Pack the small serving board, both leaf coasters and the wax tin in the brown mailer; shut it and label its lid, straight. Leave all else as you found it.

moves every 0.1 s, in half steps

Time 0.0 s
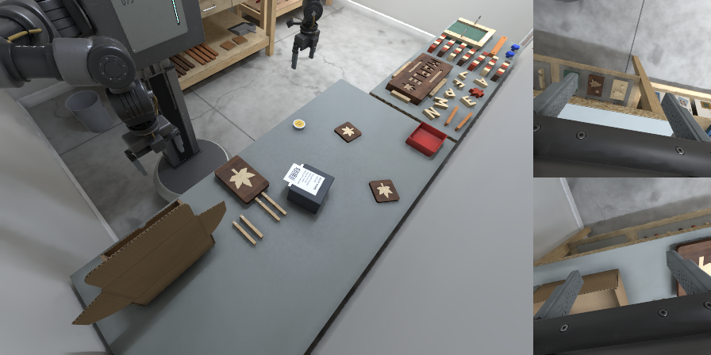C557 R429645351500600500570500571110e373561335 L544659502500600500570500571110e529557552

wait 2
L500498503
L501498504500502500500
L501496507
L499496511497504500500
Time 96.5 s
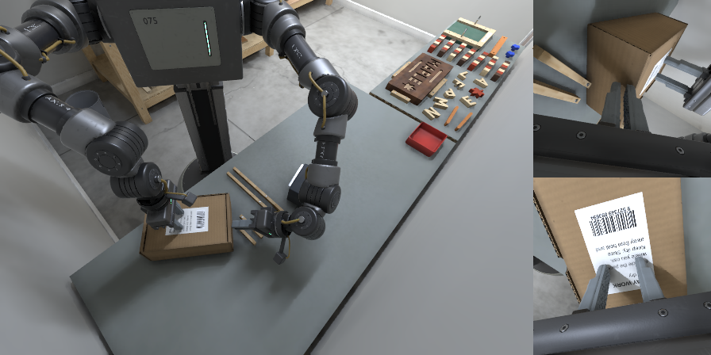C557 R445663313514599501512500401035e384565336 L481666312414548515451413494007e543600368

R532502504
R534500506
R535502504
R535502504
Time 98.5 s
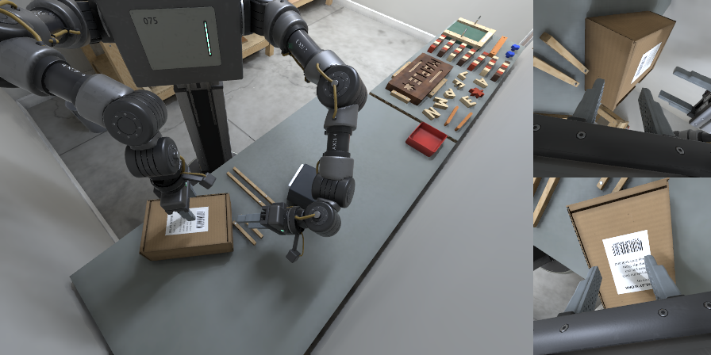C557 R453646317510600501513500401065e393556341 L489656311414548515450414493054e547594369

R402442511499500514523 L514428498500502500534
R401442510499500514500 L516426497
R408446512500500513500 L514430498
R441464510 L508454501
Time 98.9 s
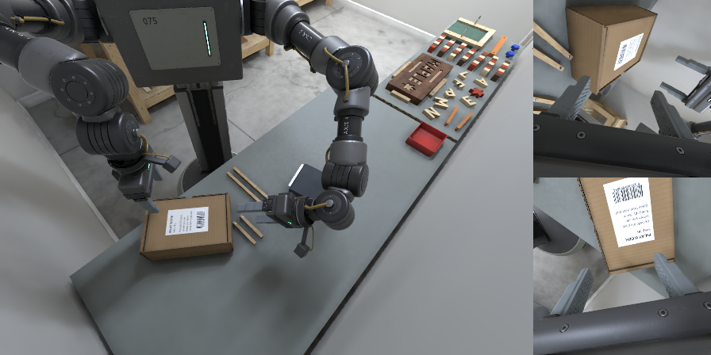C557 R434635320502600500513500401081e380545343 L492642311414549516450414494080e550584371

R477486504501500504500
hold
hold
hold
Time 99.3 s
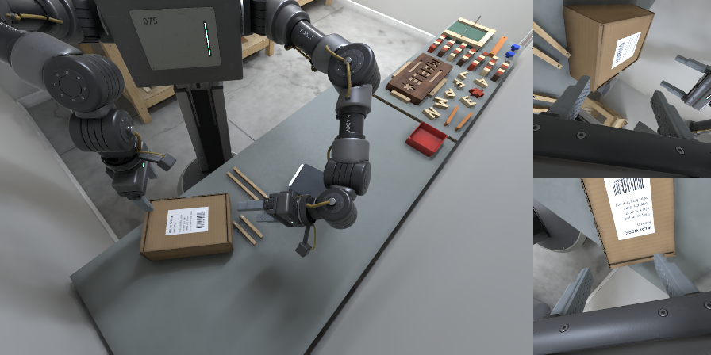C557 R433634319500600501513501401081e378544344 L492641310414548516450413494080e551583372

hold
hold
R497500503 L498498501
hold
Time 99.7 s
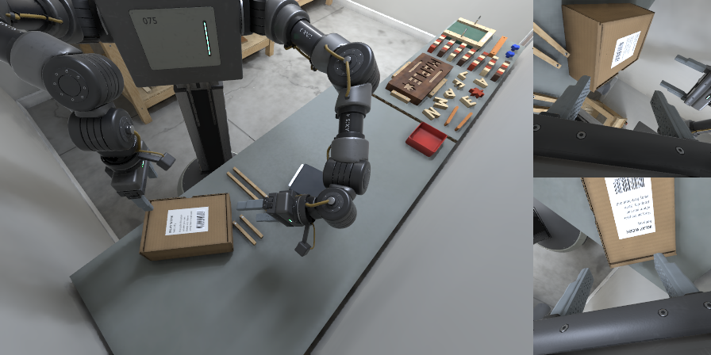C557 R432634320500600501513501401081e378544344 L492641311414548516450413494080e551583372

L500500500
hold
hold
hold
hold
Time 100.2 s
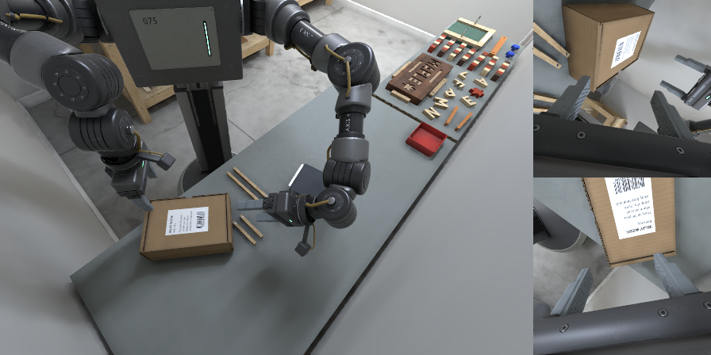C557 R432634320500600501513501401081e378544344 L492641311414548516450413494080e551583372

hold
hold
hold
hold
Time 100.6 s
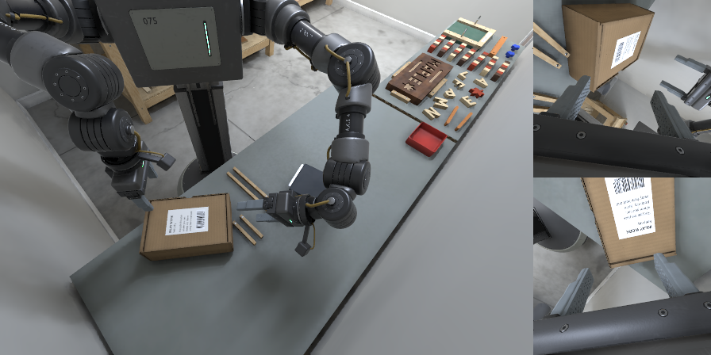C557 R432634320500600501513501401081e378544344 L492641311414548516450413494080e551583372

hold
hold
hold
hold
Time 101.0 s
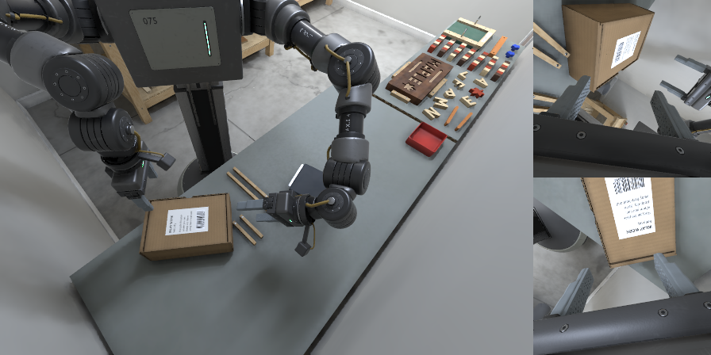C557 R432634320500600501513501401081e378544344 L492641311414548516450413494080e551583372

done
